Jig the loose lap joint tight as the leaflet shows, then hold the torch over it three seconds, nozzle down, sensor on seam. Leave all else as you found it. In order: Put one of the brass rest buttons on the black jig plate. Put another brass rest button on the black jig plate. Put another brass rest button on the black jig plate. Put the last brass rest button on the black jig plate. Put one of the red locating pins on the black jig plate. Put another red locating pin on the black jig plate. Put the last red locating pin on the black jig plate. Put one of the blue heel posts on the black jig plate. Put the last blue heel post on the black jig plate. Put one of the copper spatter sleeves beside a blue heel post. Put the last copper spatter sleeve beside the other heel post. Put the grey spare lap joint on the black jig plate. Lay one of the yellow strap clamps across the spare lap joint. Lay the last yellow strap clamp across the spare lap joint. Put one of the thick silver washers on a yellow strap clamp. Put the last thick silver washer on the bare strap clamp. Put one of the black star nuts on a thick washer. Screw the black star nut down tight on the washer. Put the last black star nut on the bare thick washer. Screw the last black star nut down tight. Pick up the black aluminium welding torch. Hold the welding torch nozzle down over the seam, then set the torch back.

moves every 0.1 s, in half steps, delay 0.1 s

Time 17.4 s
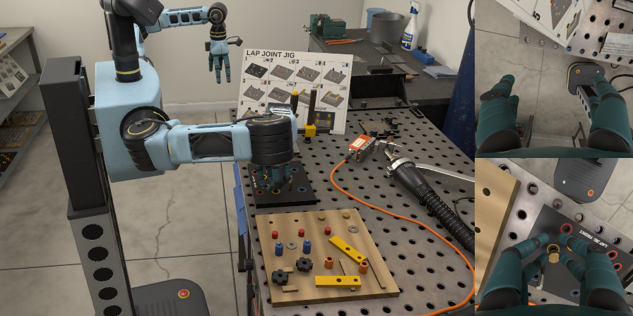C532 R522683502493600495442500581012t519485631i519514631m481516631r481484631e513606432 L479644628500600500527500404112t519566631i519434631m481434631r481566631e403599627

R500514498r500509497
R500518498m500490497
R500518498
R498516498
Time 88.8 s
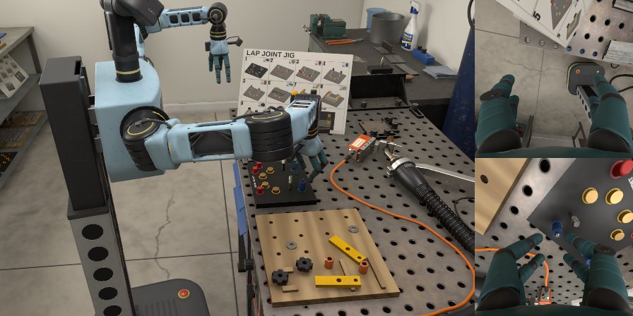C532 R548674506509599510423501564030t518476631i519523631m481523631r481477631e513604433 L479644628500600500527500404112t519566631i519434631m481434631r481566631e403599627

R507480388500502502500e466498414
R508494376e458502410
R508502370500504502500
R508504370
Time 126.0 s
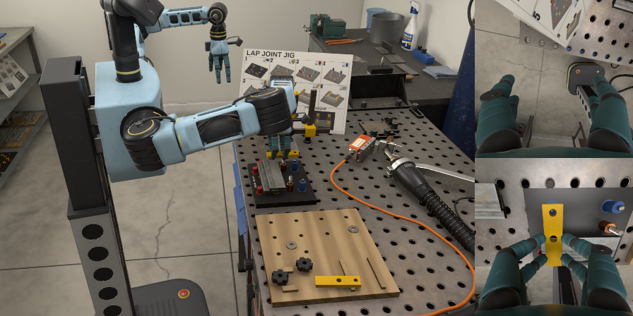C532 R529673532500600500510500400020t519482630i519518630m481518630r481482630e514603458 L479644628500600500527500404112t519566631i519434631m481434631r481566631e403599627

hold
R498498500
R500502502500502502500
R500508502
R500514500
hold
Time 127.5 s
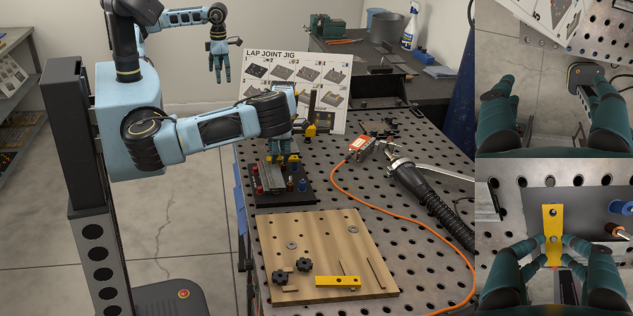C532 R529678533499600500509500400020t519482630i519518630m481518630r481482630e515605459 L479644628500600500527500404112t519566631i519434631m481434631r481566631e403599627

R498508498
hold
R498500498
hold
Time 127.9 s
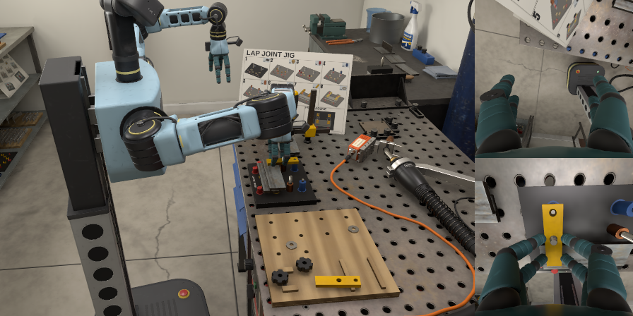C532 R529680533499600500509500400020t519482630i519518630m481518630r481482630e515606460 L479644628500600500527500404112t519566631i519434631m481434631r481566631e403599627

hold
Rt500507498i500488496m500488496r500512496
Rt500499500i500499500m500499500r500499500
Rt500498500i500502500m500502500r500498500
R498502498t500496500i500504500m500504500r500496500
Ri500504500m500504500r500497500
Rr500497500
Rm500503500r500497500
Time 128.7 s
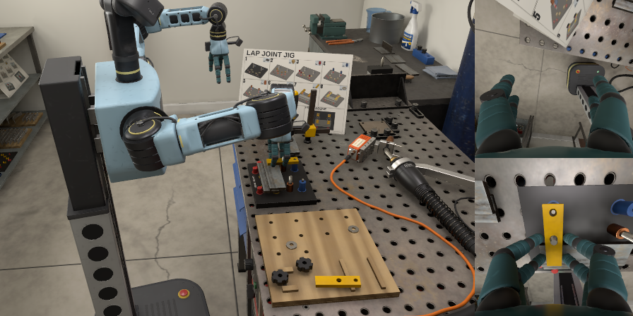C532 R529680533499600500509500400029t519477630i519523630m481522630r481479630e515606460 L479644628500600500527500404112t519566631i519434631m481434631r481566631e403599627

Rm500503500
R498490496r500497501
R498468496m500503501
R501454488t500499500i500501500r500497501
R503454472t500498500i500502500
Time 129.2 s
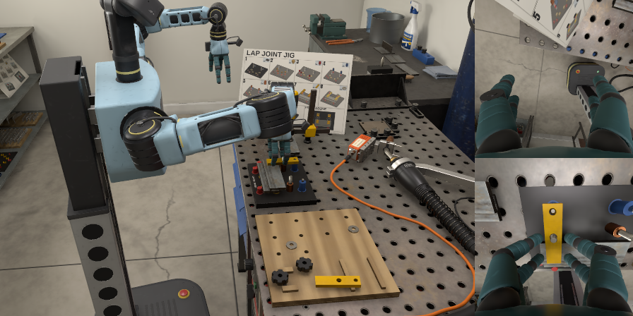C532 R529678532499600500509500400030t519477630i519523630m481524630r481476631e515606459 L479644628500600500527500404112t519566631i519434631m481434631r481566631e403599627

R509464444500502500500t500498501i500503500m500501500
R514478413500504498500t500498501m500501500r500499500
R519488389
R520496373500504498500e487488387
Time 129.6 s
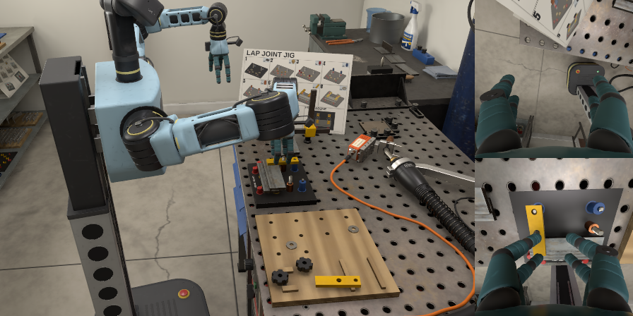C532 R531672523500600500507500400035t519474631i519526630m481526631r481474631e515602451 L479644628500600500527500404112t519566631i519434631m481434631r481566631e403599627

R520498367500506498500r500499500
R520500363500506498500
R520500363500506496500
R520502363500506496500
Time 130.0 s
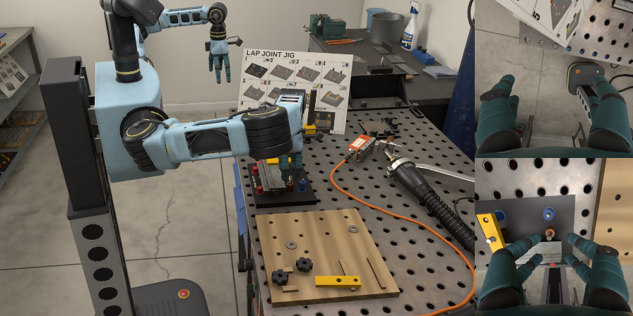C532 R535672500502600501505501400036t519474631i519526630m481526631r481474631e512601431 L479644628500600500527500404112t519566631i519434631m481434631r481566631e403599627

R522500363500508496500
R522500363500508496500
R522500361498508498500e436518407
R522500361498506496500
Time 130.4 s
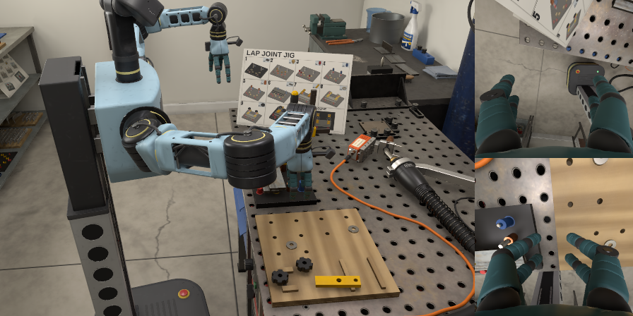C532 R539672477505600502500502400036t519474631i519526630m481526631r481473631e503604411 L479644628500600500527500404112t519566631i519434631m481434631r481566631e403599627

R520502363498506496500
R520502363498506496500
R520502363498508496500
R522500363498508496500
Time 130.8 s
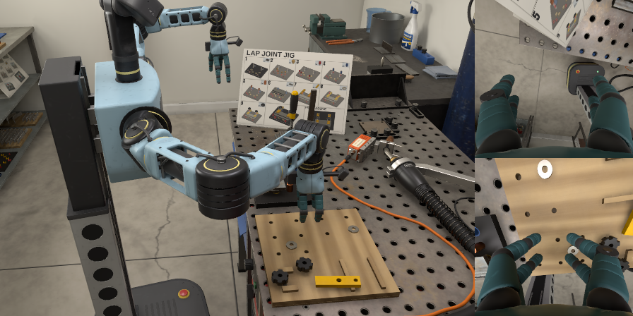C532 R543672454507600503497503400036t519474631i519526630m481526631r481473631e491609396 L479644628500600500527500404112t519566631i519434631m481434631r481566631e403599627

R522500363498506496500
R522500363498506496500
R520502367498506496500
R518506377
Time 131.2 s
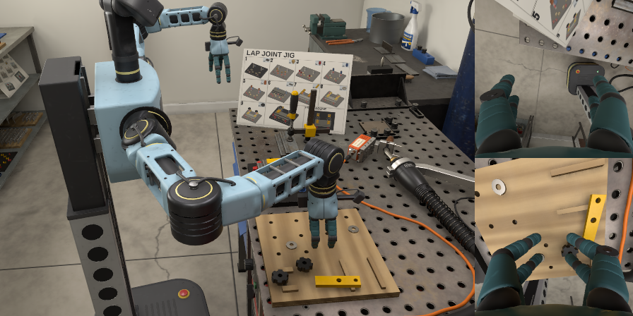C532 R547672432509600503493503400036t519474631i519526630m481526631r481473631e480615388 L479644628500600500527500404112t519566631i519434631m481434631r481566631e403599627

R515512399498504498500
R511522428
R506524456
R501518480
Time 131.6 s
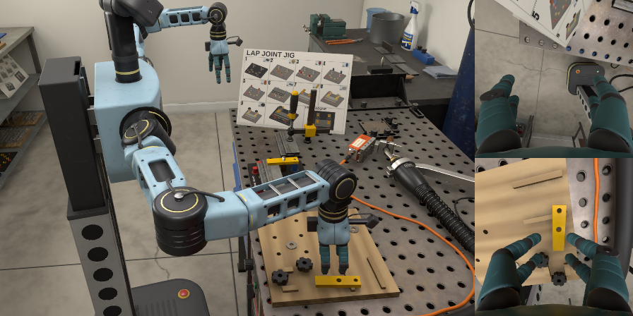C532 R550674416510599502491503400036t519474631i519526630m481526631r481473631e474619385 L479644628500600500527500404112t519566631i519434631m481434631r481566631e403599627

hold
hold
hold
hold
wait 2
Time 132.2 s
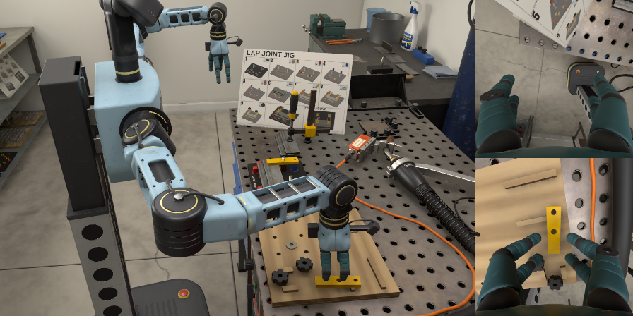C532 R550676414510599502491503400036t519474631i519526630m481526631r481473631e473619385 L479644628500600500527500404112t519566631i519434631m481434631r481566631e403599627

R498498502
hold
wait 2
R498518500500502498500
R496536500
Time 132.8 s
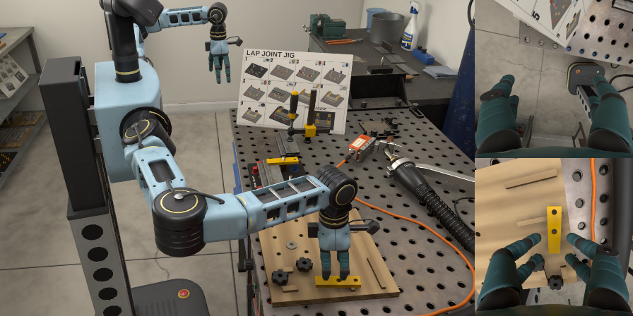C532 R550676414511599502491503400036t519474631i519526630m481526631r481473631e473619385 L479644628500600500527500404112t519566631i519434631m481434631r481566631e403599627

R496548500
R496548500500500498500
R498540500
R498528500
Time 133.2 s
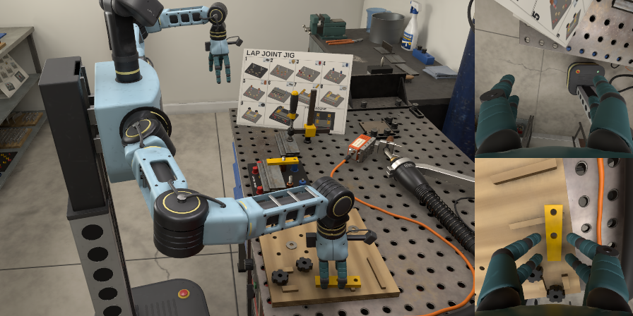C532 R550684414511599501490503401036t519474631i519526630m481526631r481473631e473619385 L479644628500600500527500404112t519566631i519434631m481434631r481566631e403599627

R498516500
hold
hold
Rt500506500i500495500m500495500r500505500
Rt500501500i500499500m500499500r500502500
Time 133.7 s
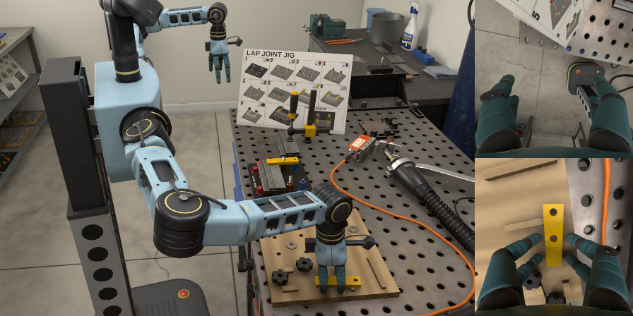C532 R550687414512599501490502400036t519474631i519526630m481526631r481473631e473620385 L479644628500600500527500404112t519566631i519434631m481434631r481566631e403599627

Rt500507498i500490498m500489498r500511498
Rt500512496i500481494m500480494r500520494
Rt500517494i500475490m500474490r500525490
hold
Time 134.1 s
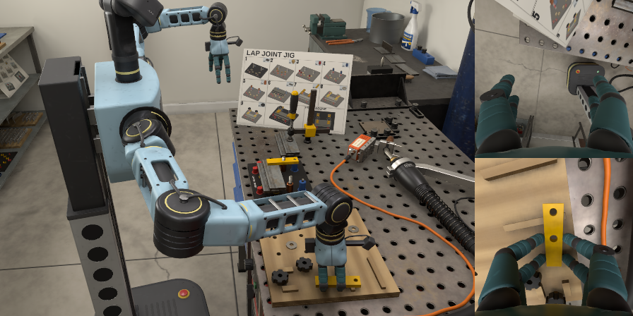C532 R550687414511599501490502400022t519481630i519519629m481519630r481481630e473620385 L479644628500600500527500404112t519566631i519434631m481434631r481566631e404599627

R498496500i500480492
R498482500
R498466506
R493450524500498500500
R488442547500498502500
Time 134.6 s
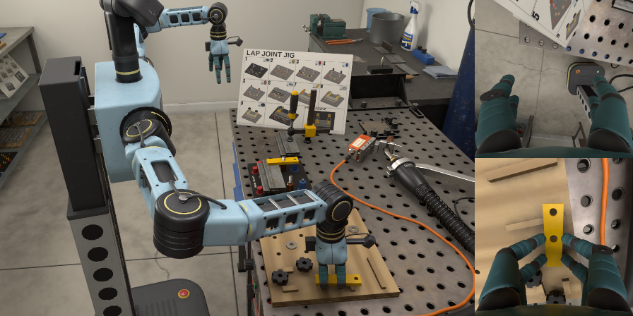C532 R550685415512599502490503400020t519482629i519518629m481518629r481482630e473620385 L480644628500600500527500404112t519566631i519434631m481434631r481566631e403599627

R482448579500496504500
R479460605500494504500
R476472621500492504500e549474526
R474480629500492504500e555464531
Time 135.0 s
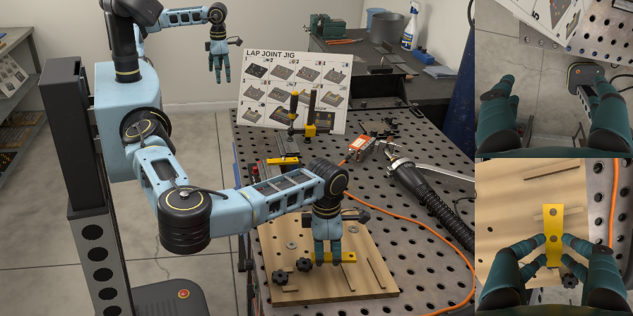C532 R548676426510599502492502400020t519482629i519518629m481518629r481482630e476618386 L479644628500600500527500404112t519566631i519434631m481434631r481566631e403599627

R472484629500492506500e564462539
R470486629500492506500
R470486629500490506500
R472486631500490506500
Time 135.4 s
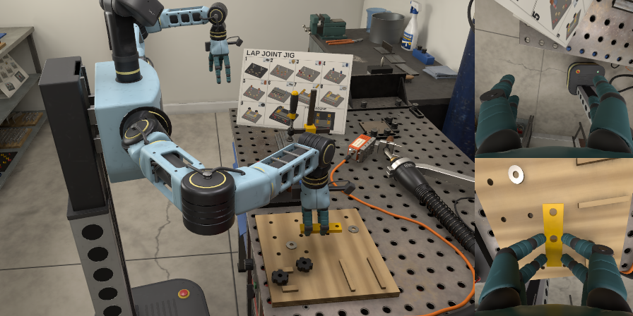C532 R543674448507600501497501400020t519482629i519518629m481518629r481482630e486612392 L479644628500600500527500404112t519566631i519434631m481434631r481566631e403599627

R472484633500490506500
R472486633500492504500e570462581
R472486631502492504500e566464589
R472486631502492504500
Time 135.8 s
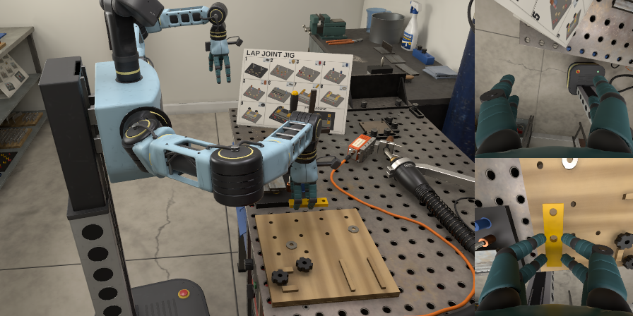C532 R539671470504600500503500400020t519482629i519518629m481518629r481482630e499606404 L479644628500600500527500404112t519566631i519434631m481434631r481566631e403599627

R472486629502492504500
R474486625502492504500
R477494611502494504500
R480502591
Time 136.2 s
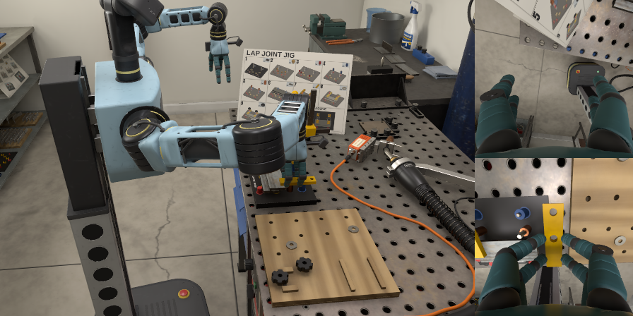C532 R535669492502600500507500400020t519482629i519518629m481518629r481482630e508601421 L479644628500600500527500404112t519566631i519434631m481434631r481566631e403599627

R485514561502498502500
R491524532502498500500
R495522512
hold
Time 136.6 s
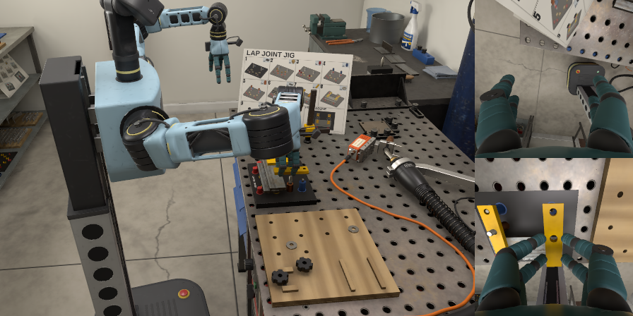C532 R532671505500600500509500400020t519482629i519518629m481518629r481482630e512602432 L479644628500600500527500404112t519566631i519434631m481434631r481566631e403599628

hold
hold
hold
hold
hold
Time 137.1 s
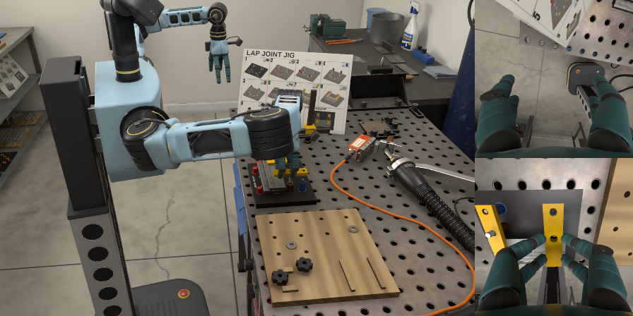C532 R532673505500600500509500400020t519482629i519518629m481518629r481482630e513602432 L479644628500600500527500404112t519566631i519434631m481434631r481566631e403599628

R498498496
hold
R498498496
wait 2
R498500498
R496504498
R496510498e502500508
R496514498e502500508
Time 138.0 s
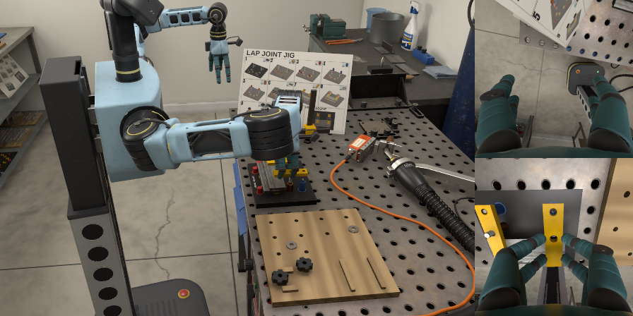C532 R532673505500600500509500400020t519482629i519518629m481518629r481482630e513603432 L479644628500600500527500404112t519566631i519434631m481434631r481566631e403599628

R498512498500500500500
hold
hold
hold
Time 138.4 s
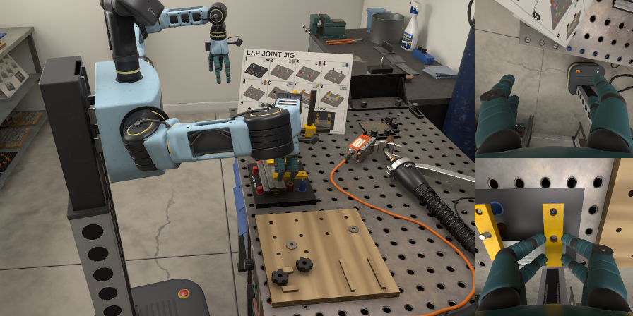C532 R531676505500600500509500400020t519482629i519518629m481518629r481482630e513603433 L479644628500600500527500404112t519566631i519434631m481434631r481566631e403599627

hold
R498504498
R498510498
R498516498
R498518498
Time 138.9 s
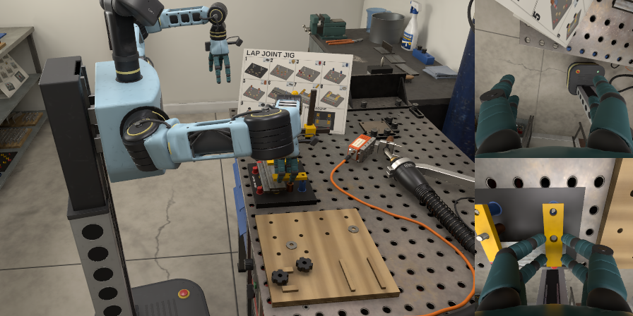C532 R531677505500600500509500400020t519482629i519518629m481518629r481482630e513603433 L479644628500600500527500404112t519566631i519434631m481434631r481566631e403599627

R498516498
R498514498
hold
hold
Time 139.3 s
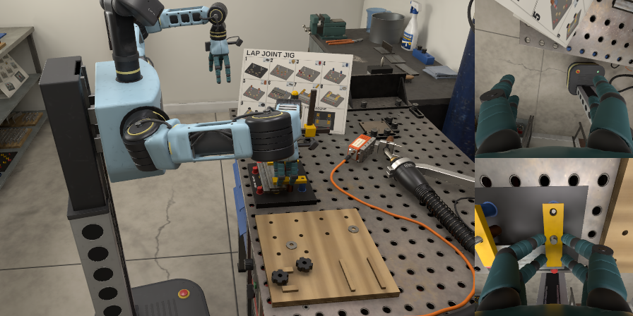C532 R531680505500600500509500400020t519482629i519518629m481518629r481482630e513604433 L479644628500600500527500404112t519566631i519434631m481434631r481566631e403599627

hold
R500500496t500509497i500484494m500484494r500516494
Rt500503499i500494498m500494498r500505498
Rt500499500i500501500m500501500r500499500
R498500498t500497500i500503500m500503500r500497500
Rt500497500i500504500m500503500r500497500
Rr500497500
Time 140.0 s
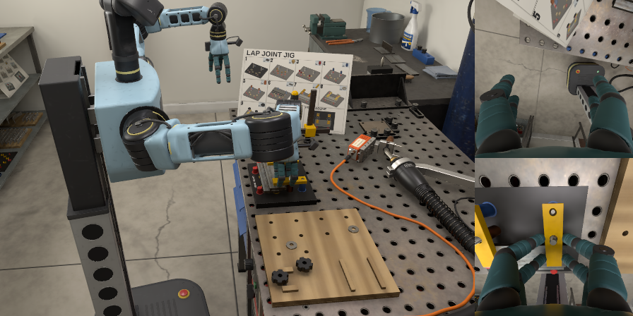C532 R532680505500600500509500400024t519479630i519520630m481520630r481480630e513605433 L479644628500600500527500404112t519566631i519434631m481434631r481566631e403599627

Ri500501500m500502500
Rm500502500
R498498498m500501500r500498500
R498486498
R500472498
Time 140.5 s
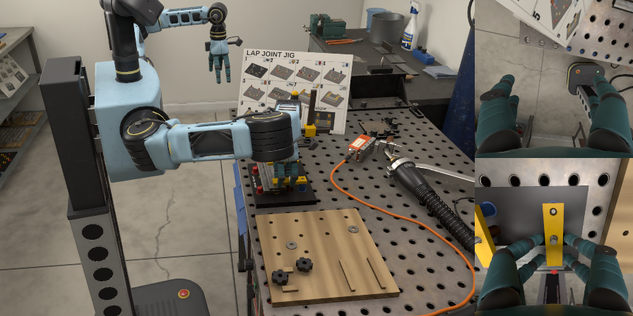C532 R531680505500600500509500400029t519478630i519522630m481523630r481478629e513605433 L479644628500600500527500404112t519566631i519434631m481434631r481566631e403599627

R500456498t500498501i500502501m500502501r500498501
R498450498t500497501i500503501r500497501
R498462496t500497501i500503501m500503501
R498478498r500498501
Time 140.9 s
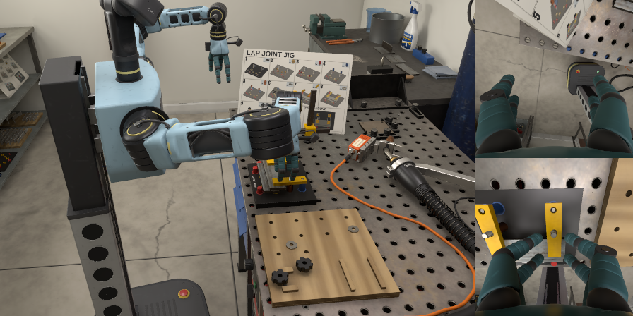C532 R531673505500600500509500400032t519475630i519524630m481524630r481475630e513602432 L479644628500600500527500404112t519566631i519434631m481434631r481566631e403599627

hold
Rt500499500i500501500
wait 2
Rt500498501i500503501m500503501r500498501
Rt500488503i500512503m500512503r500488503
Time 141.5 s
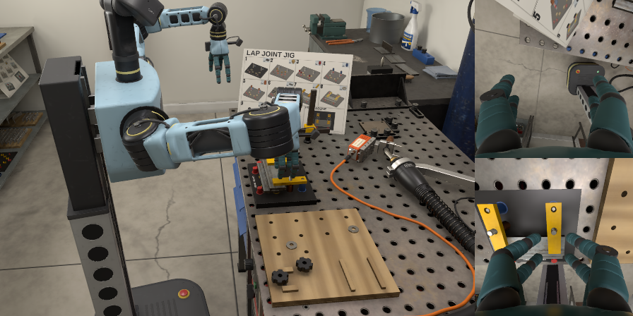C532 R531672505500600500509500400036t519474631i519526631m481526631r481474631e512601432 L479644628500600500527500404112t519566631i519434631m481434631r481566631e403599627

Rt500477503i500526503m500526503r500475503
Rt500469500i500534500m500534500r500466500
Rt500473497i500529497m500529497r500471497
Rt500483497
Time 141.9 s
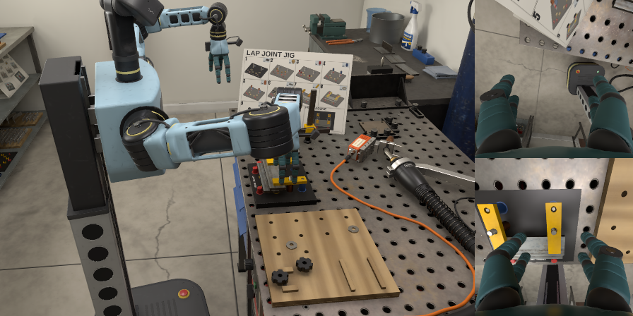C532 R531672505500600500509500400092t518446634i519554634m481554634r481446634e512601432 L479644628500600500527500404112t519566631i519434631m481434631r481566631e403599627

Ri500508498m500508498
hold
hold
R497490484500502500500t500512500i500488500m500488500r500512500
R496480466500506500500r500512500
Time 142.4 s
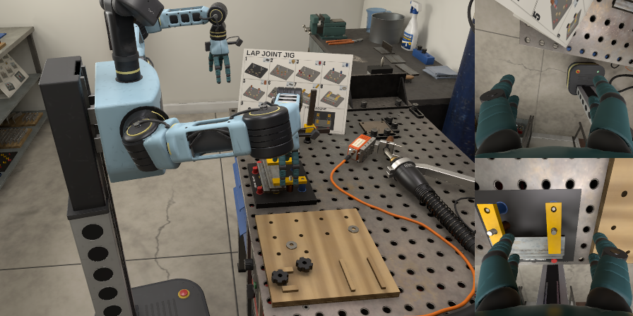C532 R531672505500600500509500400111t518434631i519566631m481566631r481434631e512601432 L479644628500600500527500404112t519566631i519434631m481434631r481566631e403599627

R493482438500514502500t500511500i500489500m500489500r500511500
R492490414500522502500t500511499i500490499m500490499r500510499
R491502389500530504500t500511497i500489499m500489499r500511499e458506406
R490508377500536504500t500511492i500489495m500489495r500511495
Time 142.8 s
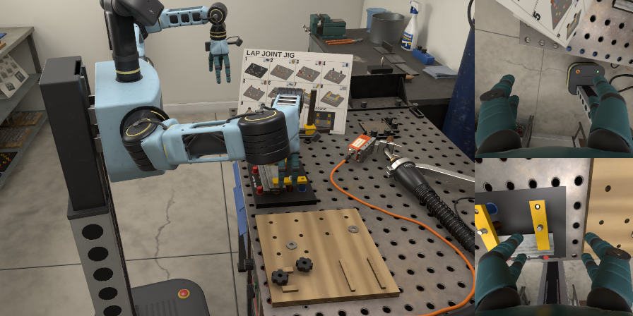C532 R531669497500600500503500400087t518449631i519552631m481552631r481448631e510601424 L479644628500600500527500404112t519566631i519434631m481434631r481566631e403599627

R488510369500540506500t500517483i500487487m500487487r500513487
R486512367500542506500t500515484i500484482m500484482r500516482
R486512367500544506500t500511488i500487485m500486485r500513485
R486514367498542506500t500507493i500490489m500490489r500510489
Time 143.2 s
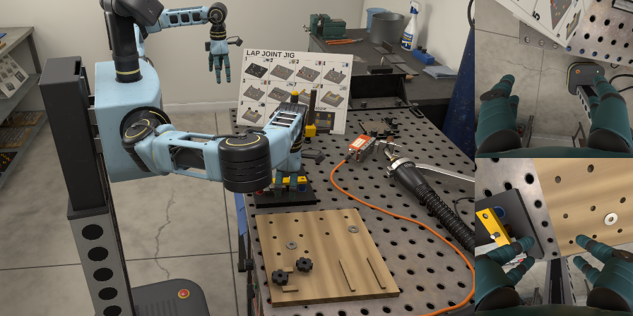C532 R529671476497600502481501402050t519469616i519535621m481535621r481465621e499605405 L479644628500600500527500404112t519566631i519434631m481434631r481566631e403599627

R488516377498538504500t500502498i500496496m500496496r500504496
R489518389498532504500t500502498i500498497m500498497r500502497
R490526417498522502500i500497498m500498498r500502498
R492530446498514502500t500502499i500496499m500496499r500504499
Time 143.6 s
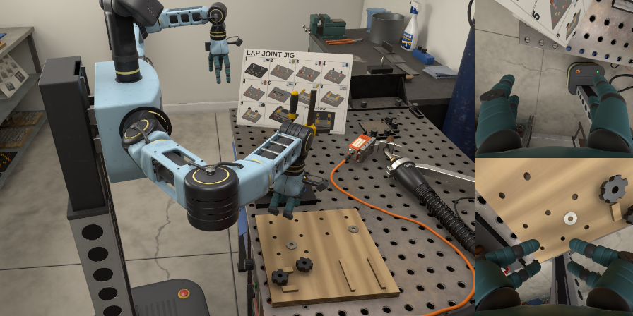C532 R527673455495600503459501409035t519475610i519526611m481526611r481474611e485613391 L479644628500600500527500404112t519566631i519434631m481434631r481566631e403599627

R495524472t500501500i500498499m500498499r500502499
Rt500503499i500496498m500495498r500505498
R498504496t500499500i500500499m500500499r500500499
Rt500499500i500501500m500501500
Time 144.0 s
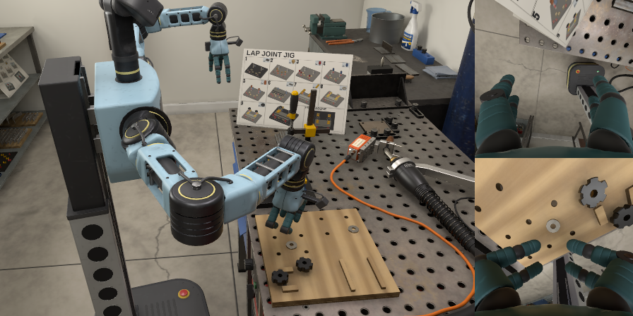C532 R527677448495600503453500412030t519477609i519523609m481523609r481477609e480616388 L479644628500600500527500404112t519566631i519434631m481434631r481566631e403599627

R498500498
hold
R500508498
R500526500
R498544502502500500500
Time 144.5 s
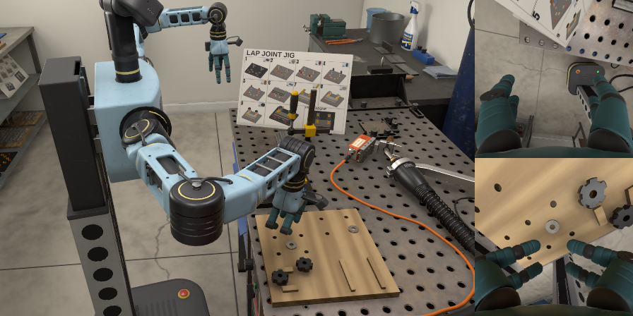C532 R527678448495600502453500412031t519476609i519524609m481524609r481476609e480616388 L479644628500600500527500404112t519566631i519434631m481434631r481566631e403599627

R498556502
R498558500
R498554500
R498544500
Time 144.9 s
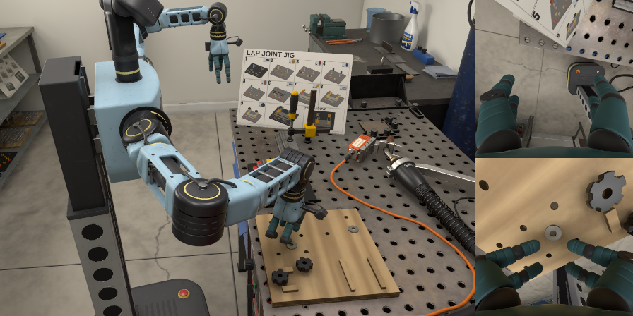C532 R527686448494600503453500412031t519476609i519524609m481524609r481476609e481617389 L479644628500600500527500404112t519566631i519434631m481434631r481566631e403599627

R498532500
R498520498
hold
hold
